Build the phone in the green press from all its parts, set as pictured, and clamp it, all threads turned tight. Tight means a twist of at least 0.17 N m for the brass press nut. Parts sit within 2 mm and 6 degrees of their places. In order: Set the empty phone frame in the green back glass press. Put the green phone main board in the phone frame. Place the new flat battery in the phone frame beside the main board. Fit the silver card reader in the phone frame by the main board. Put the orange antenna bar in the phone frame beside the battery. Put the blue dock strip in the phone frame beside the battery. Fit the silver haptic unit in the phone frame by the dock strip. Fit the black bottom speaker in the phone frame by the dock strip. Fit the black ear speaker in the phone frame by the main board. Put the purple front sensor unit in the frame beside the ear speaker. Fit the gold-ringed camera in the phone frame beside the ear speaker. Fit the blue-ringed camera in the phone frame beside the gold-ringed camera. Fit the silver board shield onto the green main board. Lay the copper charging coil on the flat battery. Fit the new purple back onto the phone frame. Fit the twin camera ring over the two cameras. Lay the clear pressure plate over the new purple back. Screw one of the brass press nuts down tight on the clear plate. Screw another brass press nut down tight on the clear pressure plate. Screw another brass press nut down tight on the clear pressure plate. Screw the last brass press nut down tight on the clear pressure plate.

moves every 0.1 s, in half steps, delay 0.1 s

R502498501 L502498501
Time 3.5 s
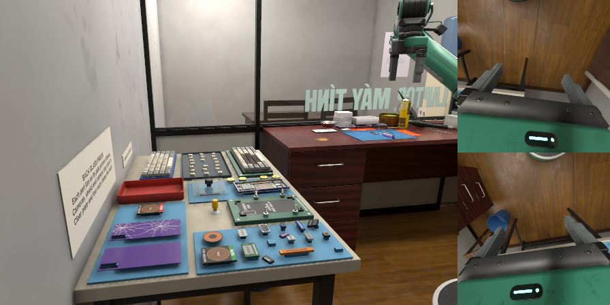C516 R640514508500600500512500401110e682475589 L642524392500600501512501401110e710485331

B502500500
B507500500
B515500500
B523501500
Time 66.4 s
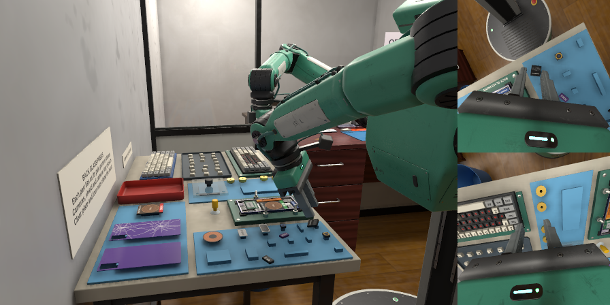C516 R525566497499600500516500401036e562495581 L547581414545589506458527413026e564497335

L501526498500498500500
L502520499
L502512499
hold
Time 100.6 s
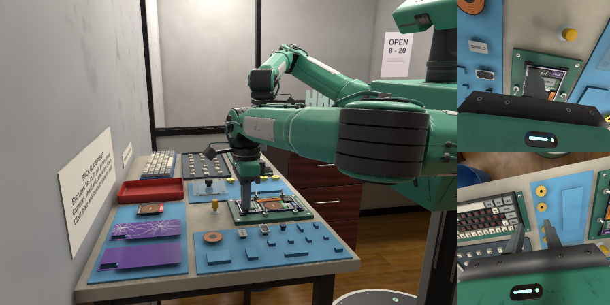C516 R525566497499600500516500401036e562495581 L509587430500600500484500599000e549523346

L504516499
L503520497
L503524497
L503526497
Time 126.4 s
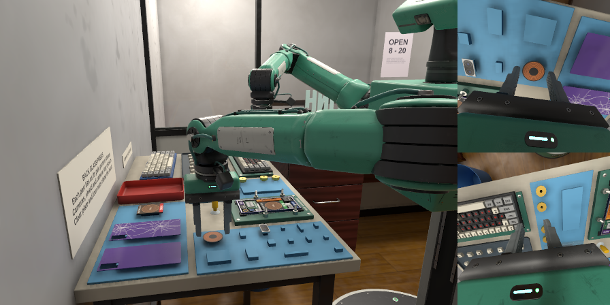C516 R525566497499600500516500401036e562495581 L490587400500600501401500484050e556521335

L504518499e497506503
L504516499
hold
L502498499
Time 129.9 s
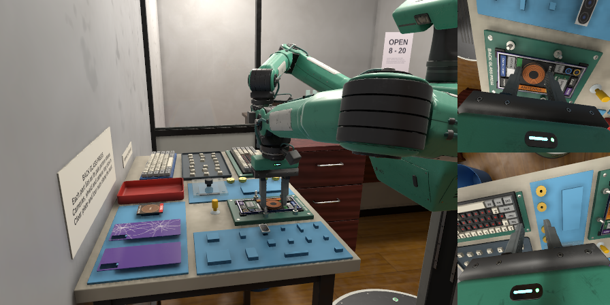C516 R525566497499600500516500401036e562495581 L527587436500600500401500484043e550515348

hold
L501500498
L501502498501500502500
hold
hold
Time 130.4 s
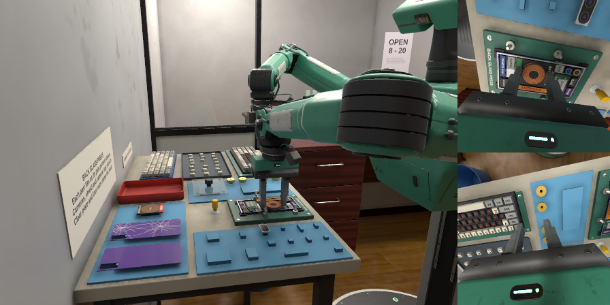C516 R525566497499600500516500401036e562495581 L527588436499600500401499484043e550516348

hold
L502498499500500500504
hold
hold
hold
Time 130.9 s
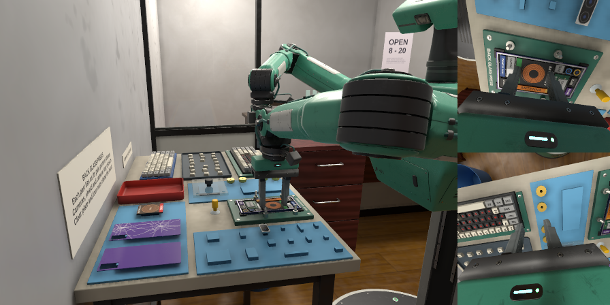C516 R525566497499600500516500401036e562495581 L527588436499600500401499484047e550516348

hold
L504492499
L504486499e502492499
Le502490499
hold
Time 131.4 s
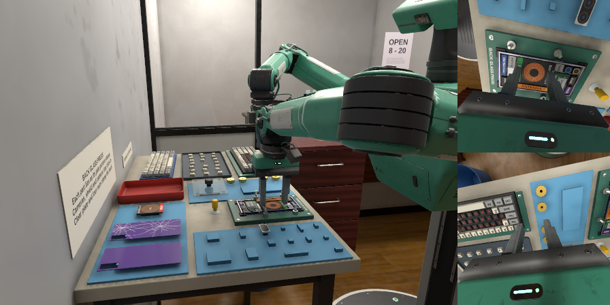C516 R525566497499600500516500401036e562495581 L527586436499600500401499484047e550515347

hold
hold
L501488498
L501476498
L497468495500496500500
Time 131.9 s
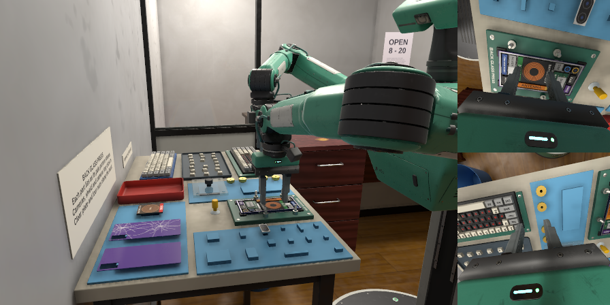C516 R525566497499600500516500401036e562495581 L527585436499600500401499484047e550514348

L489470489500488500536
L472480479500476500500
L458490466500466500500
L441498451500456500500e511504478
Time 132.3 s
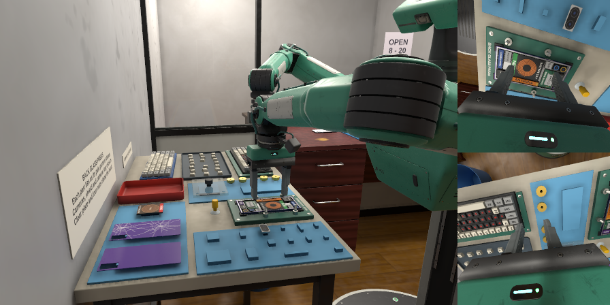C516 R525566497499600500516500401036e562495581 L523580433499600500404500473081e551511346

L428498441500450500500e511502480
L418498435501448502500e508504483
L416498433501450502500e505508486
L415498432500450500500e500510494
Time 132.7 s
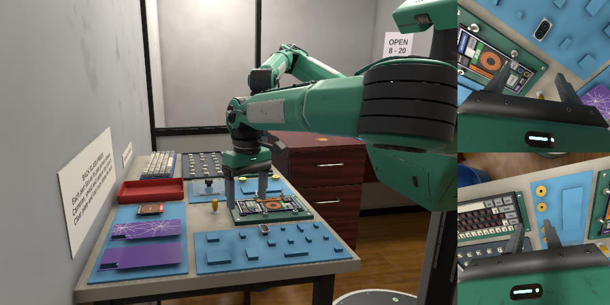C516 R525566497499600500516500401036e562495581 L507580421499600500420500441083e554512342

L414500432500448500500e498508501
L414498432501448502500
L416496433499448502500
L416498433498448501500
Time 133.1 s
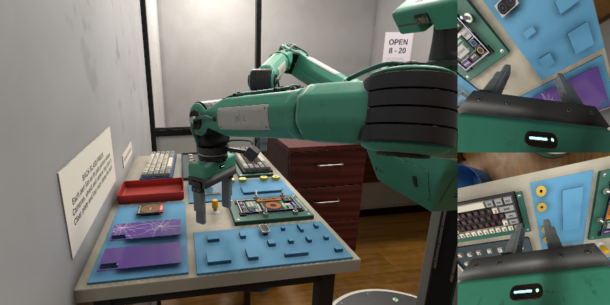C516 R525566497499600500516500401036e562495581 L488580407500600501447501415083e554513341

L414498434498448501500
L414500434501450502500e480512532
L418498435501450502500
L426496441499450502500
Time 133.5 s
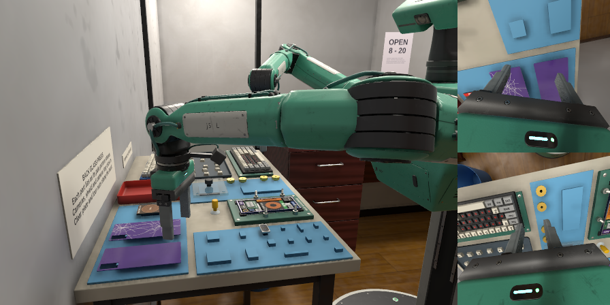C516 R525566497499600500516500401036e562495581 L470580394500600501482501402083e551516345

L437498449499452502500
L451502463499462502500
L467506476498474501500
L484516488500486500500
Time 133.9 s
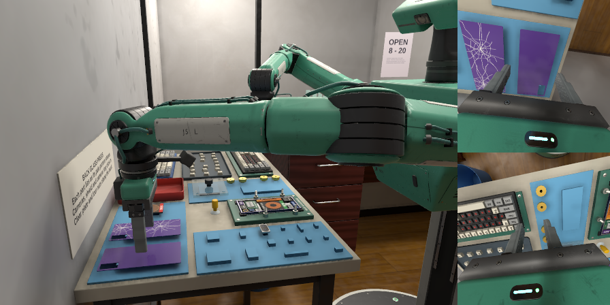C516 R525566497499600500516500401036e562495581 L457580384500600501513501401083e546520353

L494526493501494502500
L501528498
L504522499
L502510501
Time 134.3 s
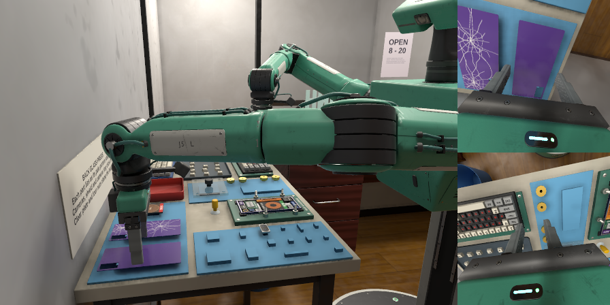C516 R525566497499600500516500401036e562495581 L455585383499600501518501402083e545524355

L502502501
hold
hold
L504500499500502500500
L504504501500504500500
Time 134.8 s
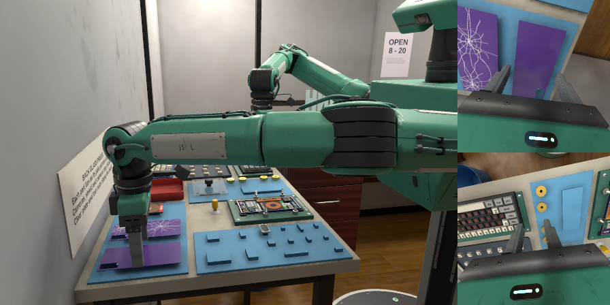C516 R525566497499600500516500401036e562495581 L455586383499600500518501402083e545525355

L504510501
L504512499
L504510499
hold
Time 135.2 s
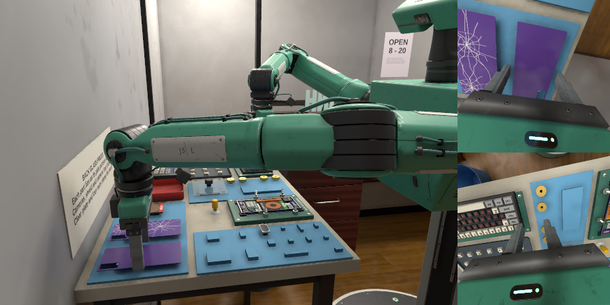C516 R525566497499600500516500401036e562495581 L456588383499600500516501401083e545526355

hold
L501496498500500500497
hold
hold
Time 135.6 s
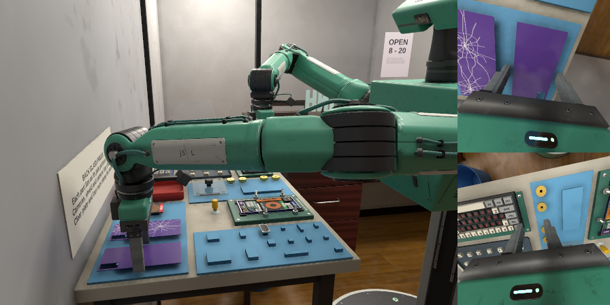C516 R525566497499600500516500401036e562495581 L456589383499600500516500401082e545526355

L504500501500500500497
hold
L504498499500500500497
hold
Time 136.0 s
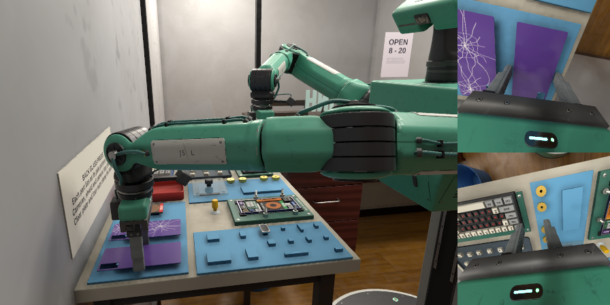C516 R525566497499600500516500401036e562495581 L456589383500600500516500401077e545526355

L502498499500500500497
L502498499
hold
hold
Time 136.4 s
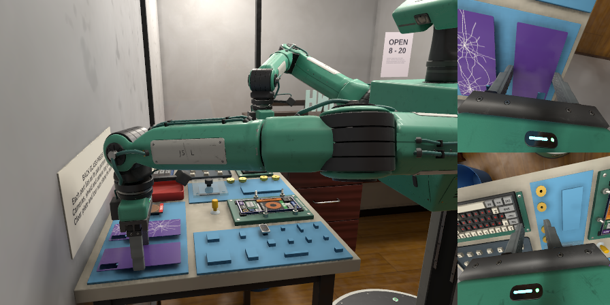C516 R525566497499600500516500401036e562495581 L456589383500600500516500401073e545526355

hold
L502484499e499490511
L504470499
L507456502
L510454506
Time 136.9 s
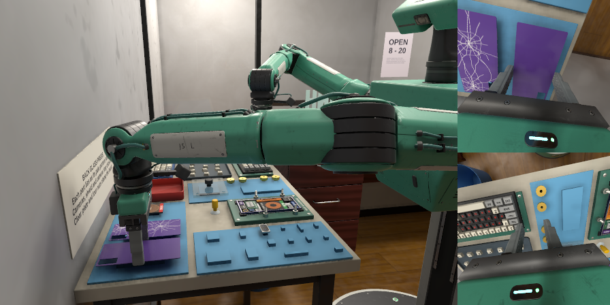C516 R525566497499600500516500401036e562495581 L456585383500600500516500401073e545524355

L521466515
L536482526
L555494541
L570496554e520476468
